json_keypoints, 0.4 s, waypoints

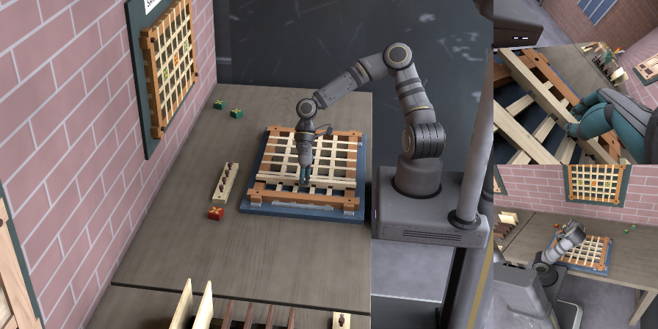R 395 19 46, 0 0 -100, -1 100 0, 9, tips 13 29 104, 18 50 106, 3 51 105. Base. Camera 285 1535 1072, 16 -83 -54, -98 -18 -2
{"arm": {"points": [394.9, 19.2, 165.7, 395.6, 4.0, 45.8, 395.4, 33.3, 45.7], "thumb": [12.7, 28.6, 104.5], "index": [17.9, 50.1, 105.7], "middle": [3.3, 50.8, 105.0]}, "base": [0.0, 0.0, 0.000]}

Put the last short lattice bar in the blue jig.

{"arm": {"points": [395.9, 18.5, 158.7, 396.7, 8.0, 38.7, 396.6, 28.0, 38.6], "thumb": [16.6, 61.1, 86.6], "index": [16.8, 27.2, 93.8], "middle": [3.5, 40.4, 100.2]}, "base": [0.0, -0.1, 0.000]}
